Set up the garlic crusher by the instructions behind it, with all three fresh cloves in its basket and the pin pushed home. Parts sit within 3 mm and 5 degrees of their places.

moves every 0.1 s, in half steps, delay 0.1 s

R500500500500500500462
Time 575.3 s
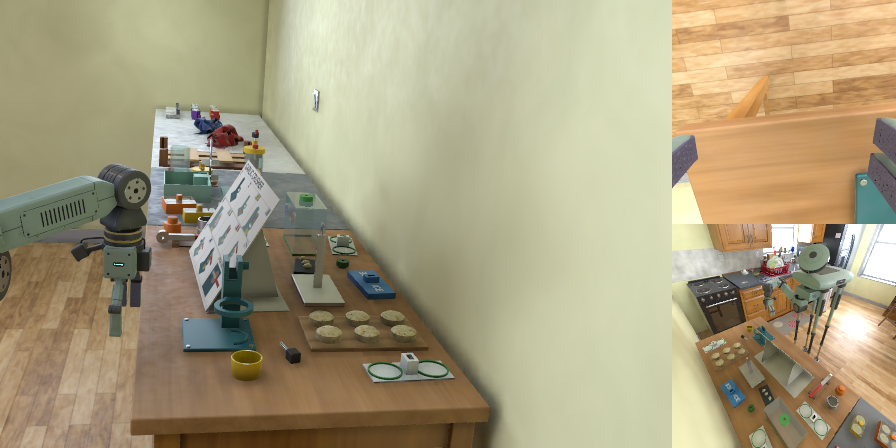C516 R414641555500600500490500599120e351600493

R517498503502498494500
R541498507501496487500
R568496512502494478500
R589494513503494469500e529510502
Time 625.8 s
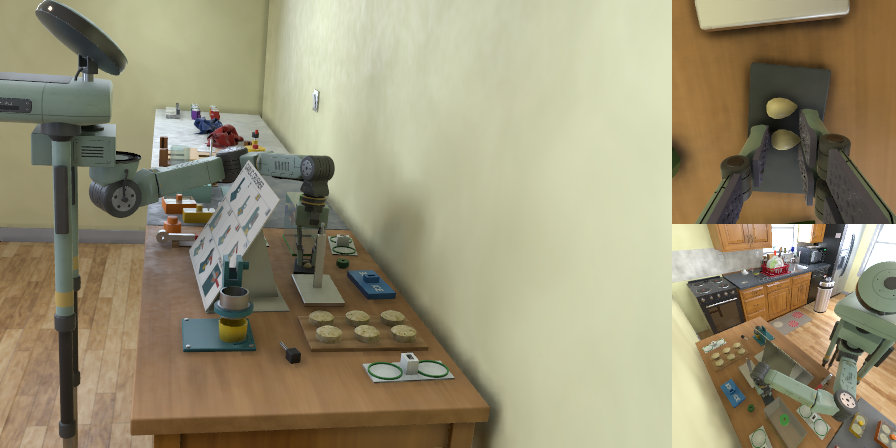C516 R492661722497600495401496490023e432616788

R500500500500500500496
hold
hold
hold
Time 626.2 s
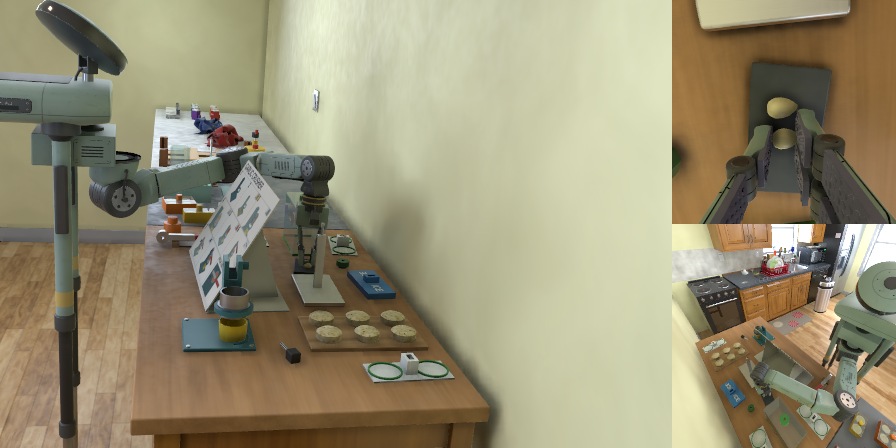C516 R492661722497600495401496490017e432616788

hold
R500470497
R498440493499498499500
R496412483497494497500
R494402473496490496500
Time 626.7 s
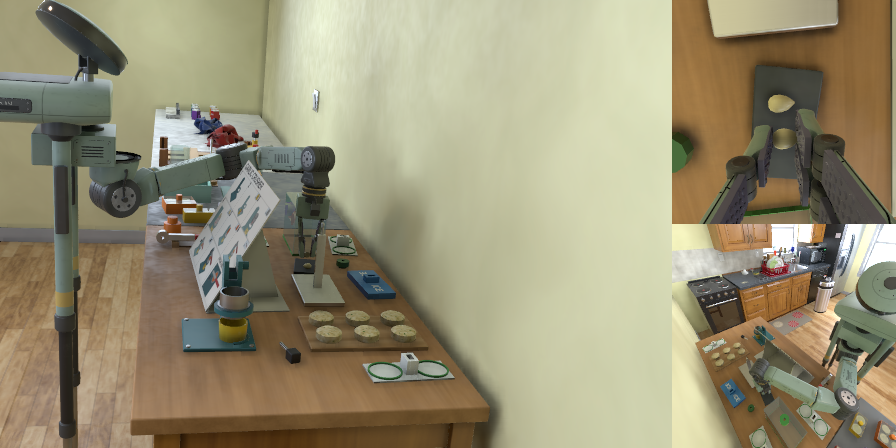C516 R492653721497600495401497489017e432613787

R495396463496486496500
R493398459494482495500
R490400454493482493500
R489400452493482493500
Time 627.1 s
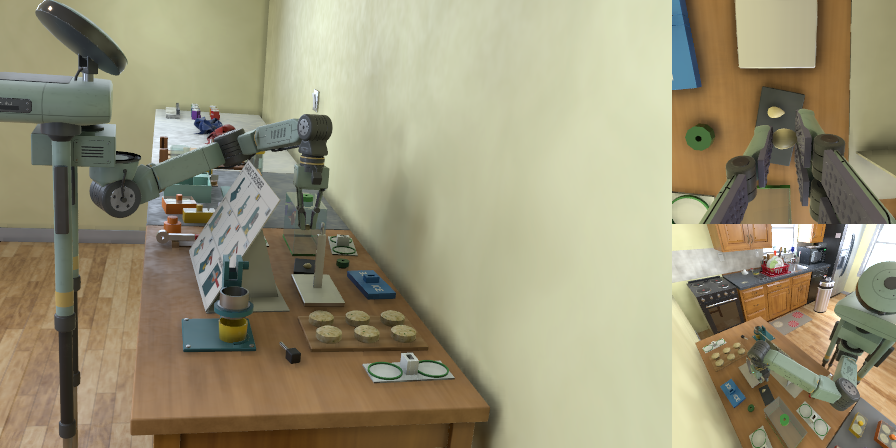C516 R491631713502600491403500478017e432602782

R486404447493484493500
R483410444491486495500
R478412437490488493500
R474416433491490492500
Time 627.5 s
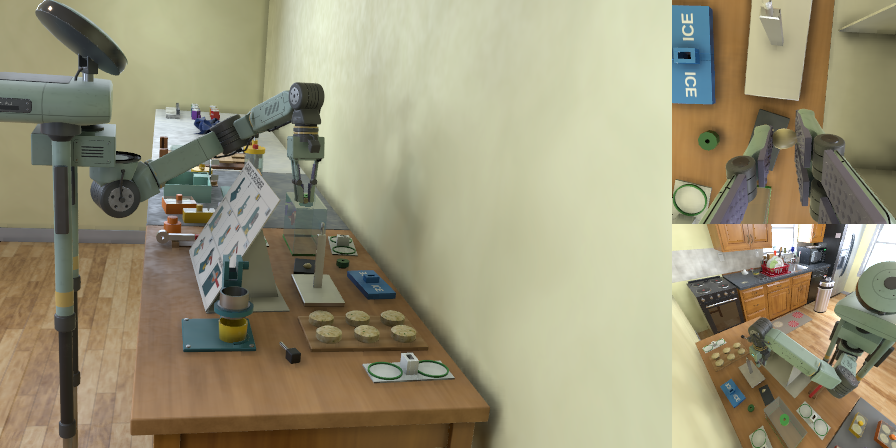C516 R487611701508599485406502467017e431591774

R469422429491492492500
R466426424491494492500e501476450
R463434421490496493500e510488447
R460440416490498493500e505484443
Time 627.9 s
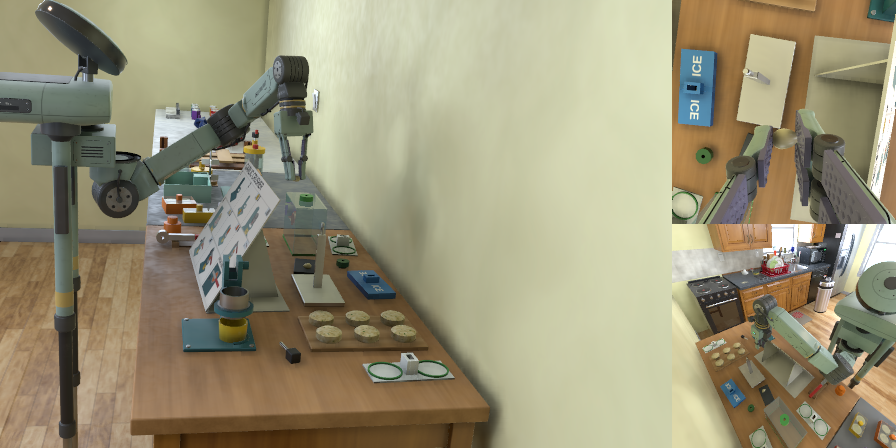C516 R481594686514597479408505462017e430583765

R461452412493498496500e499478441
R459464402494498497500e504484429
R465482399497496497500e510496420
R470498398499496499500e509504414
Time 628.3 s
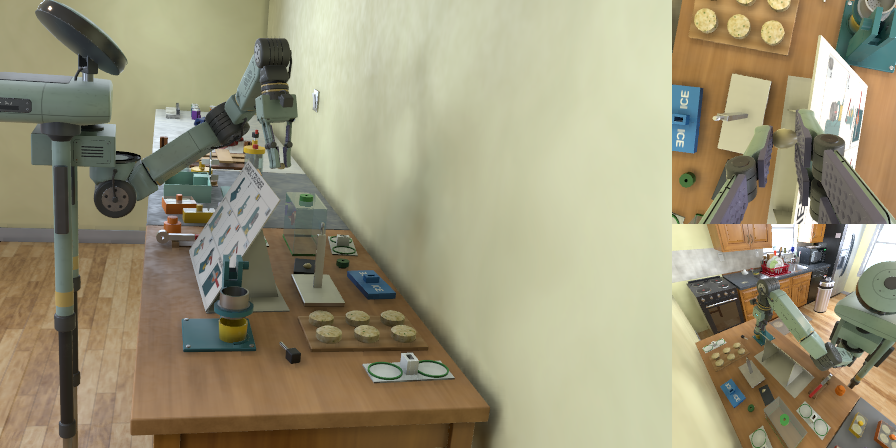C516 R472585666517595475409506460017e431580751

R473510395500498503500e505504410
R474522394502498504500e499504408
R477532396504496504500e495508407
R483540402504496504500
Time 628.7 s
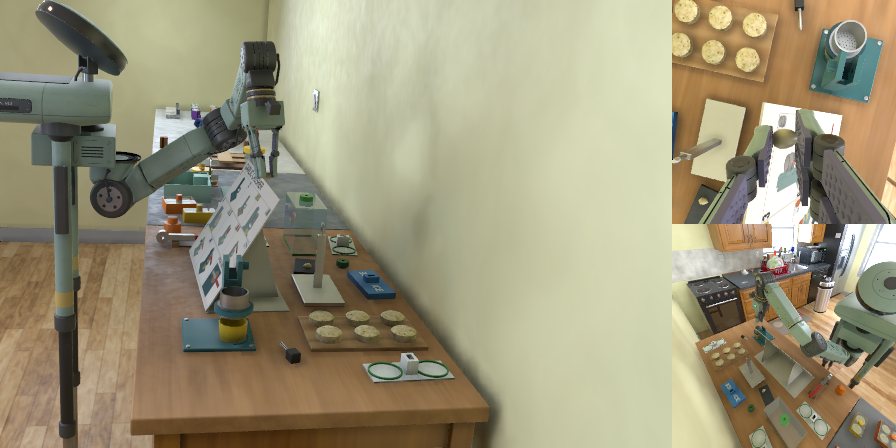C516 R466588644516596477410504458017e432580731

R483546402505496507500
R483552402505496507500
R482558406506498505500
R481564410507498504500
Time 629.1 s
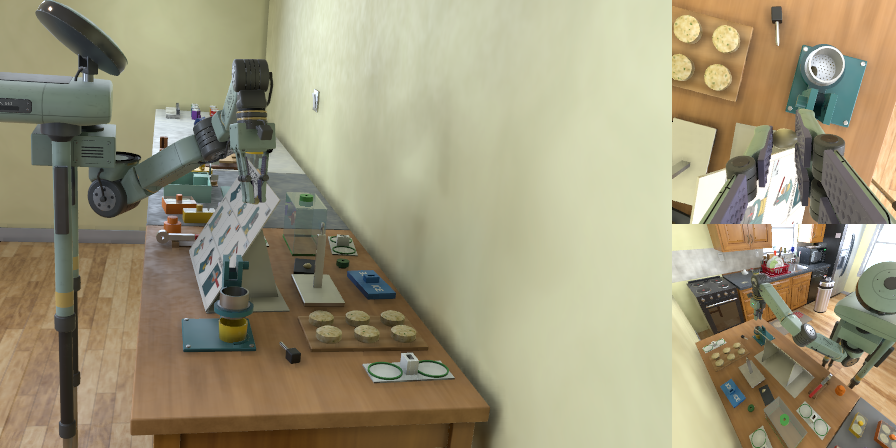C516 R463598624511598481411502455017e429584711

R483572420507498504500
R482582433507498504500
R483592444507500504500
R485594457507500504500
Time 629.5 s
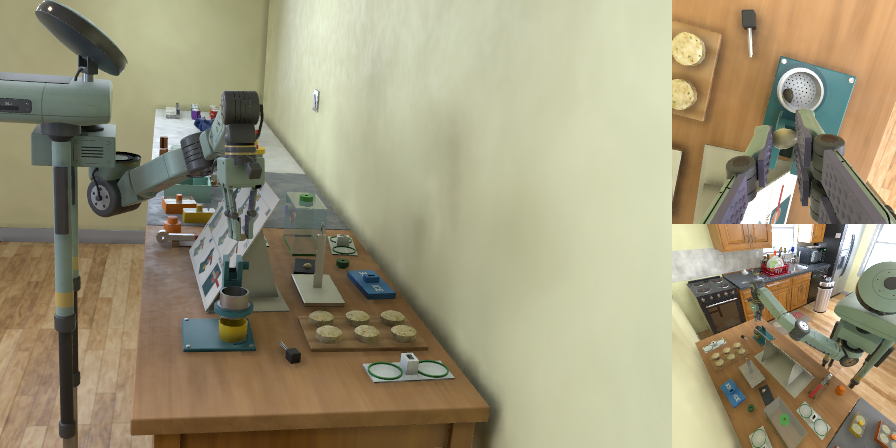C516 R459614608508599487411502454017e425591693

R490578472
R495556488
R499528499500500500500
hold
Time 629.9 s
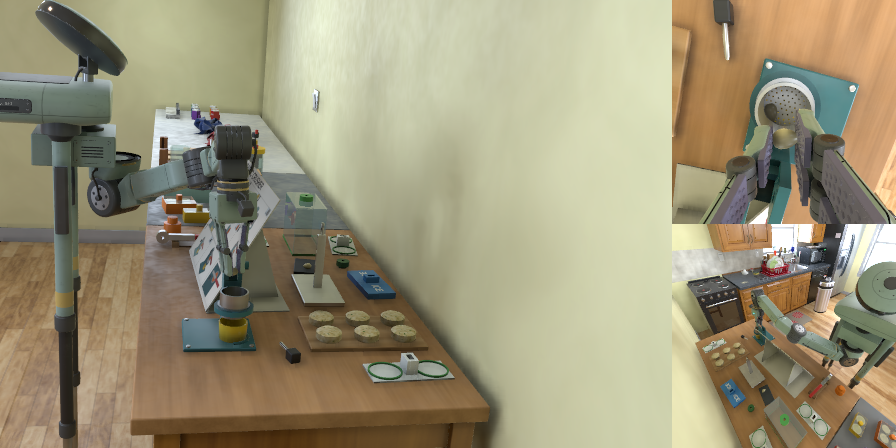C516 R457629603507599490411502454017e426598690

hold
hold
R500500500
R503502497
R512512484
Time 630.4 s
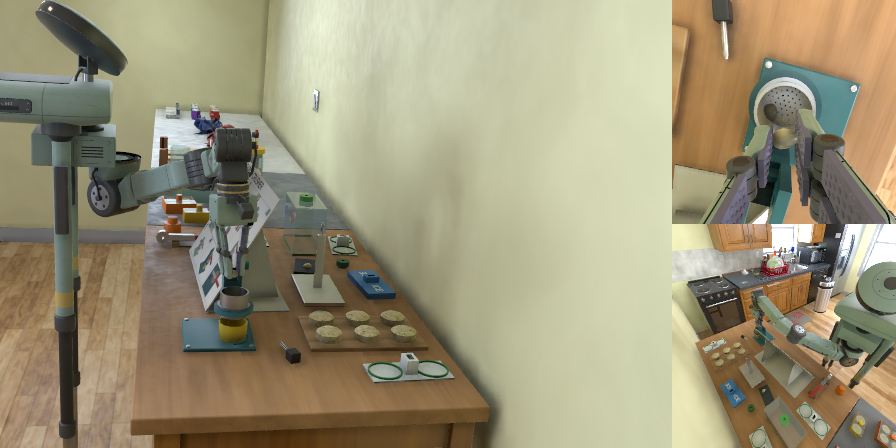C516 R457629603507599490411502454017e427599690

R522522472
R520530475
R513530485
R507518493
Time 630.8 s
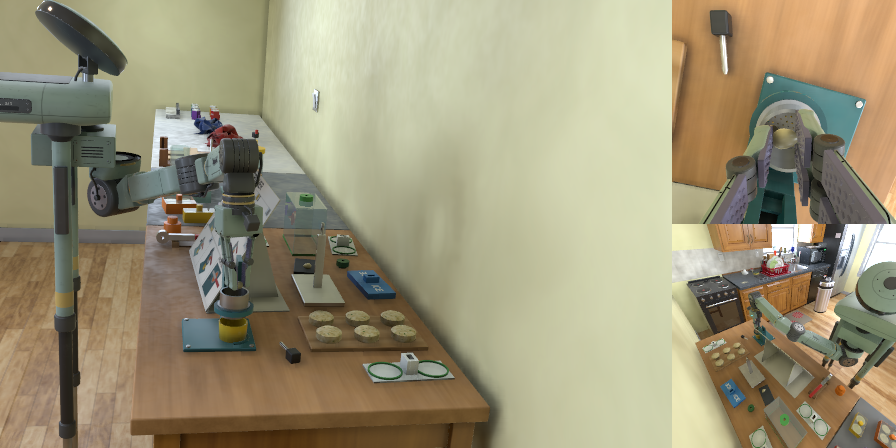C516 R461634598507599491411502454017e423601683

hold
hold
hold
R501500501500500500508
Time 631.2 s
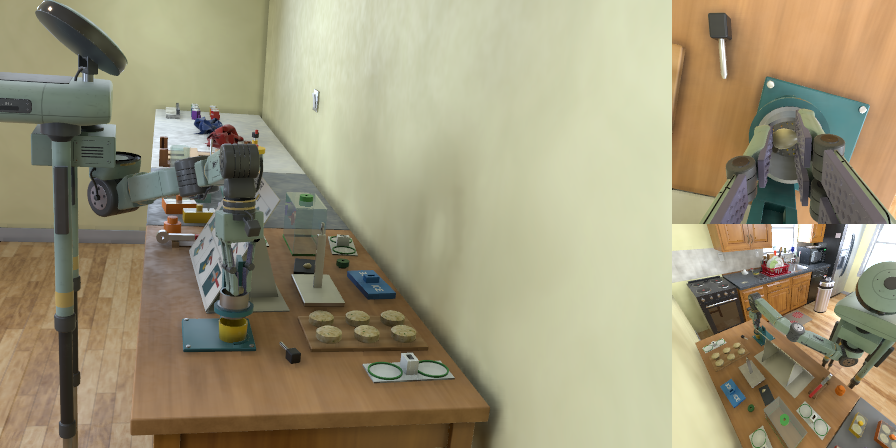C516 R461635598507599490411502454017e423603683

hold
hold
hold
hold
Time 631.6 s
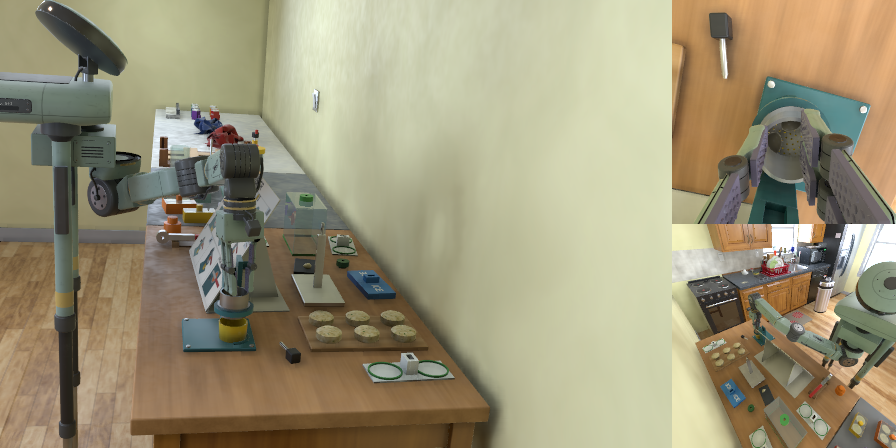C516 R461635598507599490411502454025e423603683

hold
hold
hold
hold
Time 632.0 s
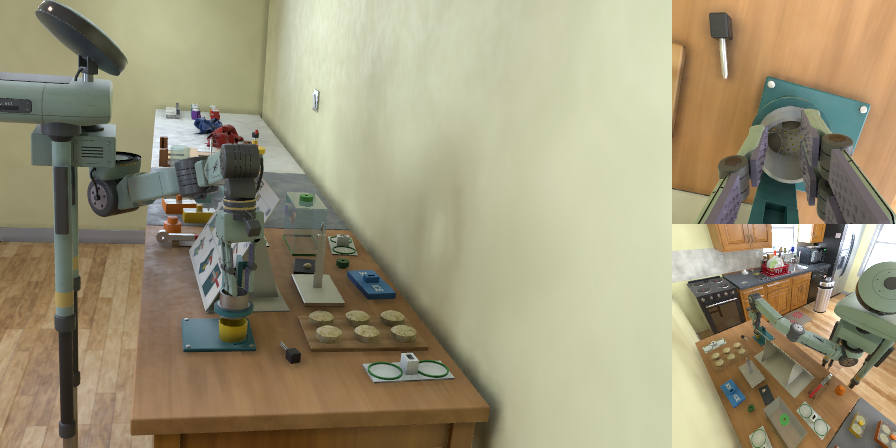C516 R461636598507599490411502454025e423603683

R497472506500498500500
R497444516499496499500
R493420532499490499500
R493412550499486499500
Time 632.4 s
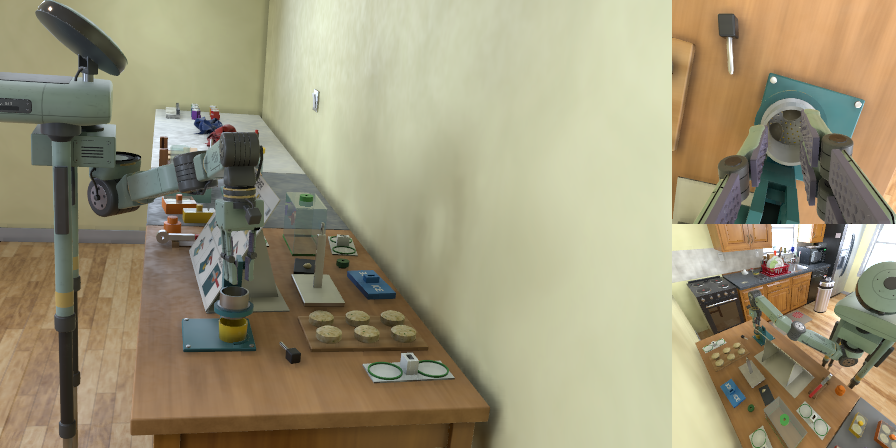C516 R461628600508599490412502452025e422600683

R492412563497482500500
R496418574496478499500
R499428579494476500500
R503434586495472503500
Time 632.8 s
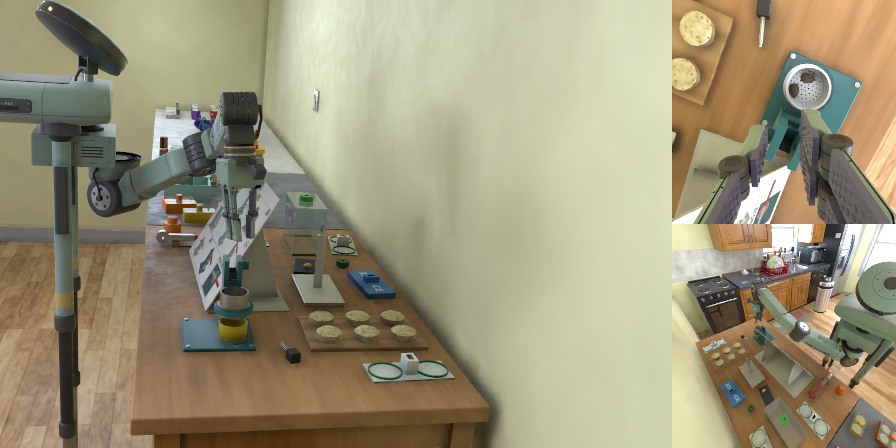C516 R459610614510599489420501440025e426590695

R506440589493472505500
R508442593492470503500
R511446596490468502500
R512450594492468503500e510484584
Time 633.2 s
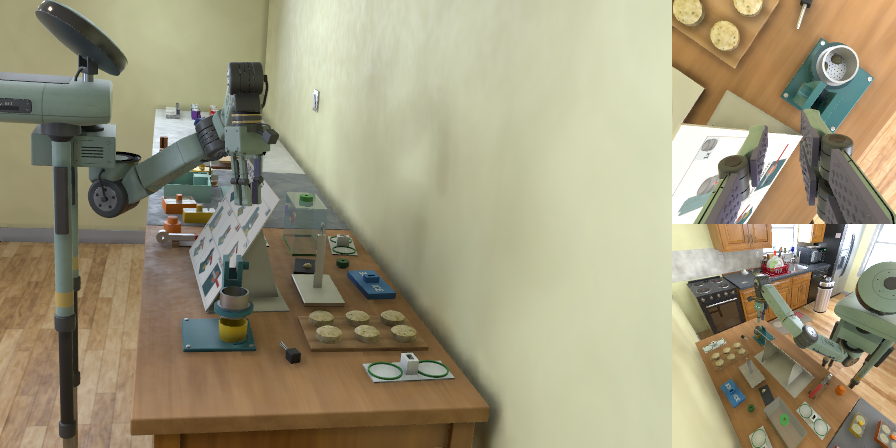C516 R460599630511598485432497427025e430583715

R514452598492468503500e510492582
R517460598493466502500e509498577
R524468599495464503500e503498578
R530476599496462504500e498496574
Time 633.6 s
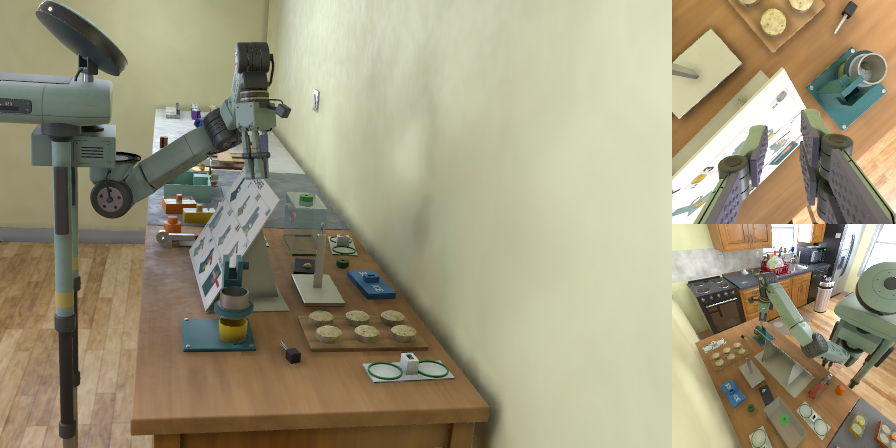C516 R463589650514597482451491413025e432580733

R534490594497464506500e498500568
R536502589499464504500e498504562
R541516583502464507500
R544528577502466510500
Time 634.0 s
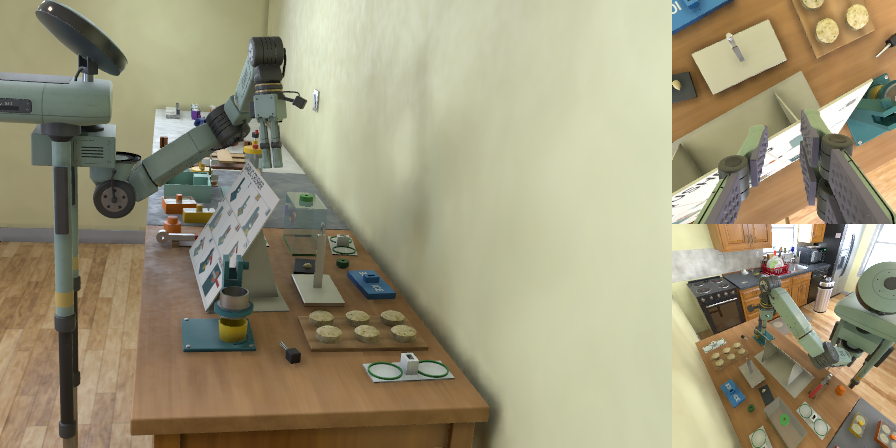C516 R471586673517597484480487403025e432580748

R547546577502468513500
R545558575502470513500
R544570574502476513500
R539576567499482513500
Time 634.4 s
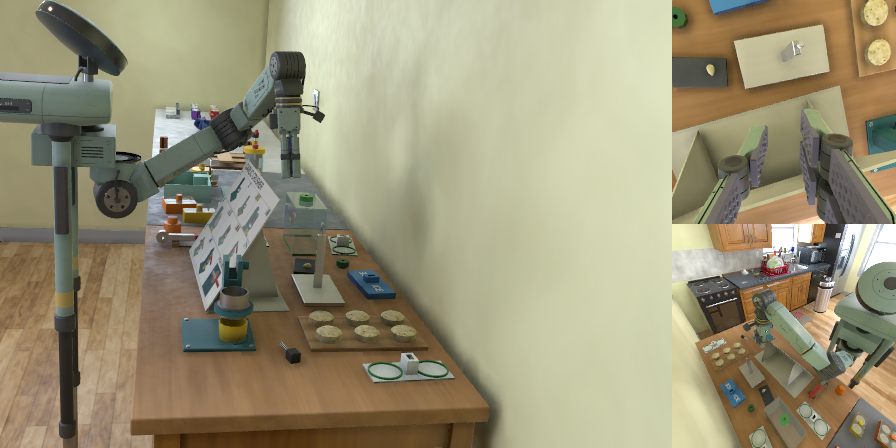C516 R480596689511599488504487401025e433585759

R533582562499488513500
R529584558498492511500
R527588554498496511500
R526592552496498513500
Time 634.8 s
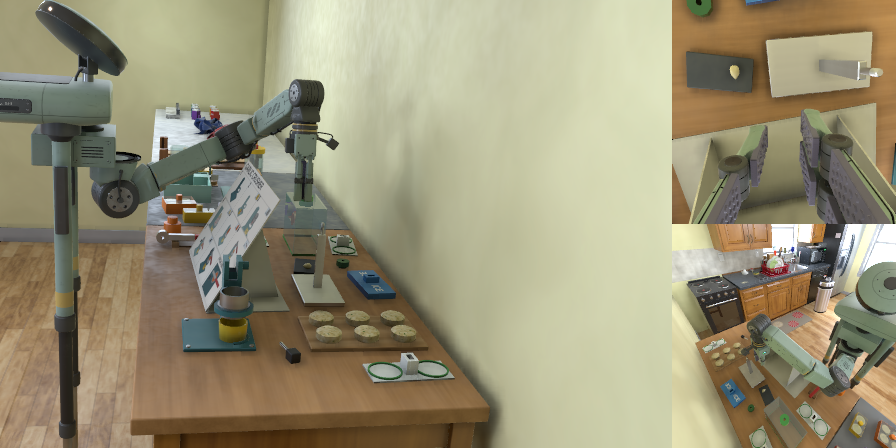C516 R487614702503599487513487402025e435595770

R523592550496500513500e497538543
R521592548498500511500
R518592546498500511500e493532534
R519592541499500510500e492528530
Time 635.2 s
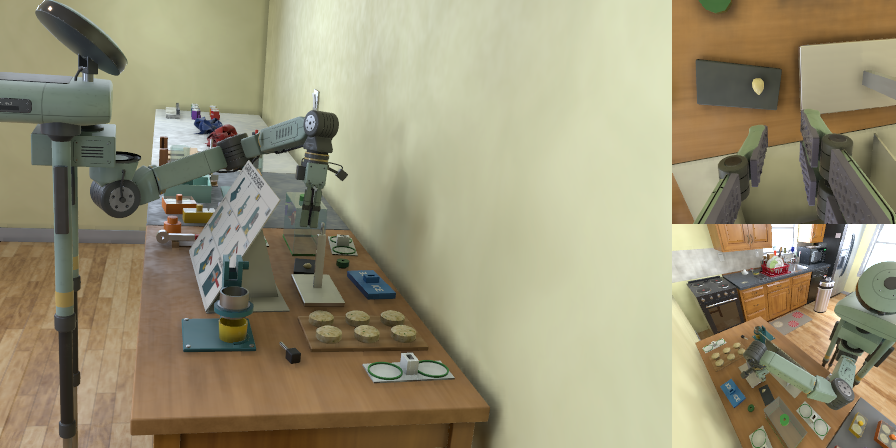C516 R492634713494599485514486402025e435604779

R513574530499500507500e494522522
R507550517e498522514
R502528507
hold
